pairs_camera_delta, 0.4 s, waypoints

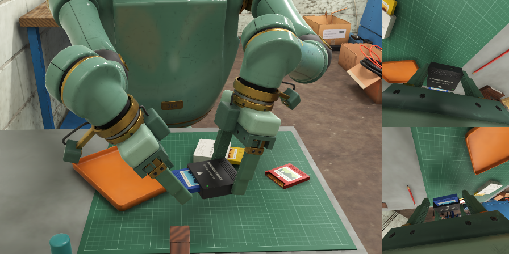R -27 80 634, 52 66 55, -34 -43 84, 79. L 60 73 661, -26 90 35, 34 42 -84, 74. Camera 1254, 1 -89 -45

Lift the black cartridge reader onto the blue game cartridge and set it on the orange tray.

R: position x=-96 y=-17 z=-40 rotation rx=-0.1 ry=+7.2 rz=+3.4 | L: position x=-26 y=-4 z=+14 rotation rx=+0.0 ry=+9.5 rz=+4.8 grip=-10
